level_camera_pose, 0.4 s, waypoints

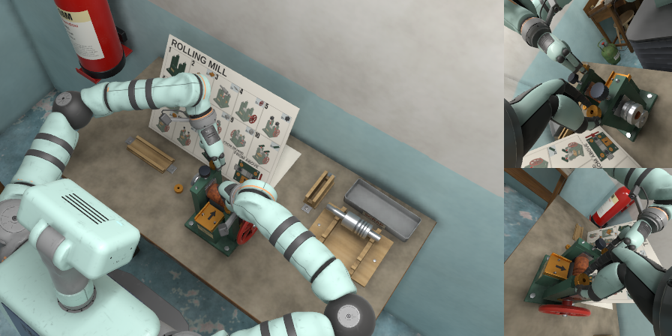R -63 1143 563, 0 100 -1, -50 1 86, 10, tips 13 23 104, 13 55 105, 5 37 58. L -104 1143 684, 0 100 0, -56 0 83, 9, tips 13 -24 104, 13 -55 105, 5 -37 58. Base. Camera 1335, -1 86 51, 100 1 0
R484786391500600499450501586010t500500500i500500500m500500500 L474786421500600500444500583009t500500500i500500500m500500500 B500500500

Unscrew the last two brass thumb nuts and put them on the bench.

R484786391500600499407500536000t501514496i502485495m500500496 L474786421500600500404500527000t501484495i502516495m500500497
